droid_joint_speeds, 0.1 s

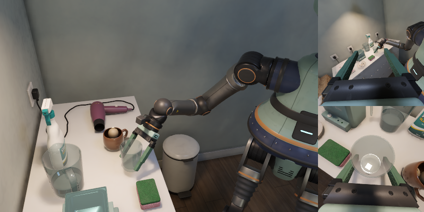R joints -13 33 32 115 -145 72 6, 418 -511 53, 65 -20 -73, -30 -95 0, 75. L joints 47 36 -3 132 -73 72 -13, 326 69 426, 15 -98 -14, -98 -12 -16, 80. Torso joints 323. Camera 963 -95 729, -74 -41 -54, -50 86 3

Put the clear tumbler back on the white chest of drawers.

[-0.05, -0.10, -0.07, -0.15, -0.07, -0.23, -0.09, 0.20, 0.00, 0.00, -0.01, 0.00, 0.00, 0.00, 0.00, 0.00, 0.000]
